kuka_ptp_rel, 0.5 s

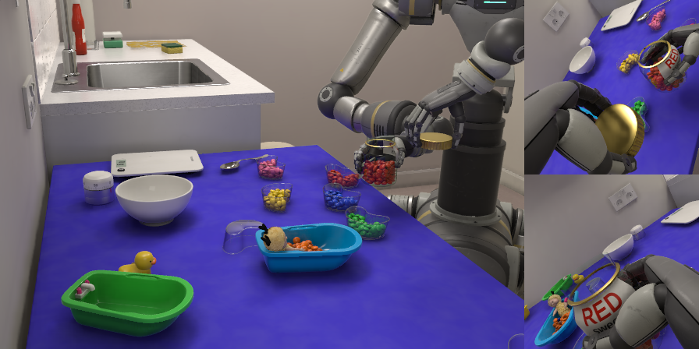R joints 30 33 -59 112 129 99 -10, 557 -190 112, 97 -1 -23, 0 -100 4, 61, tips 14 3 104, 17 79 106, 3 75 105, -10 77 102, -23 76 91. L joints 97 12 -88 65 -72 59 136, 654 -83 192, -1 1 -100, -1 100 1, 53, tips 12 -8 104, 18 -75 105, 3 -73 105, -11 -66 102, -23 -69 92. Torso joints 220. Camera 1684 -51 473, -89 -31 -33, -33 95 1

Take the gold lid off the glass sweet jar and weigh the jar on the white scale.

R: PTP_REL {A1 -4.69, A2 4.09, A3 15.25, A4 -3.24, A5 4.14, A6 -1.29, A7 1.16}
R: GRIP(46.6)
L: PTP_REL {A1 -8.13, A2 -6.00, A3 -3.68, A4 -14.32, A5 -5.11, A6 -12.44, A7 5.21}
L: GRIP(38.1)
